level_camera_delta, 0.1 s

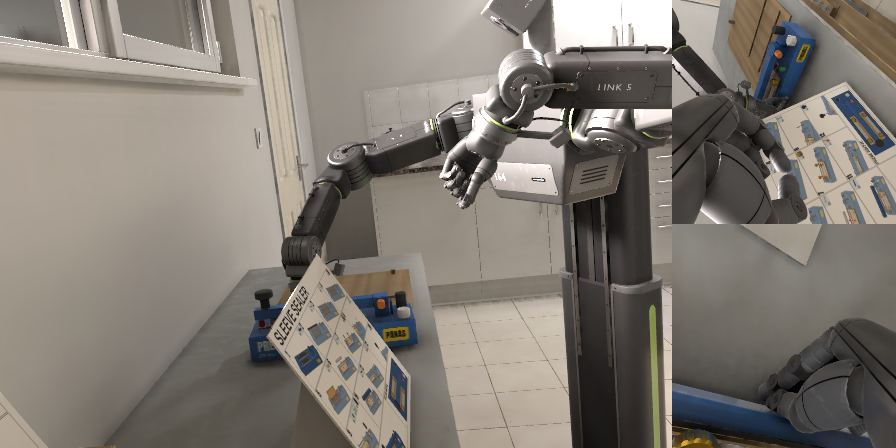R -103 495 1313, 17 89 42, -35 46 -82, 0, tips 15 42 102, 22 45 106, 6 45 106, -8 35 51, -18 33 46. L 163 169 915, -53 82 -22, 9 -21 -97, 0, tips 15 -31 91, 16 -48 92, 6 -37 62, -8 -34 56, -18 -33 50. Base. Camera 535, -2 18 98, 99 13 0

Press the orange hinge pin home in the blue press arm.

R499503519500500500500t498499500i498493497m499492497r500500500l500500500 L500499503500500500500t500500500i500500500m500500500r500500500l500500500 B500500500
